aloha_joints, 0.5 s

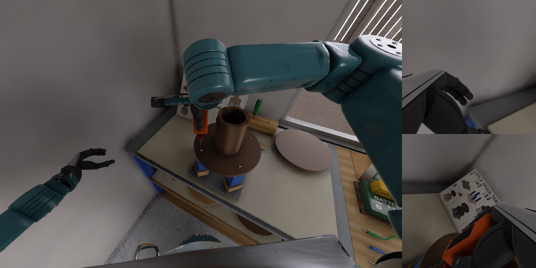R joints 104 20 -86 119 64 -102 103, 430 -35 340, 3 0 -100, 99 -13 3, 35, tips 16 21 124, 22 71 125, 4 72 125. L joints -19 57 -1 121 5 -31 118, 456 344 156, 58 -58 -57, -71 -71 0, 57, tips 15 -11 124, 21 -83 125, 4 -83 125. Torso joints 366. Base. Head -6 48. Camera 126 -8 621, 66 -7 -74, -10 -99 0
[-0.339, 0.986, -0.019, 2.118, 0.084, -0.548, 2.068, 0.60, 0.015, -0.011, 0.124, 0.021, -0.083, 0.125, 0.004, -0.083, 0.125, 1.815, 0.346, -1.495, 2.077, 1.110, -1.783, 1.789, 0.37, 0.016, 0.021, 0.124, 0.022, 0.071, 0.125, 0.004, 0.072, 0.125, 0.366, 0.000, 0.000, 0.000, -0.100, 0.840]

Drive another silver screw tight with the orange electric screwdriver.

[-0.336, 0.987, -0.021, 2.117, 0.085, -0.549, 2.068, 0.60, 0.016, -0.010, 0.124, 0.021, -0.082, 0.125, 0.004, -0.083, 0.125, 1.802, 0.344, -1.509, 2.082, 1.094, -1.782, 1.807, 0.21, 0.019, 0.064, 0.106, 0.021, 0.043, 0.115, 0.005, 0.055, 0.119, 0.366, 0.000, 0.000, 0.000, -0.098, 0.840]
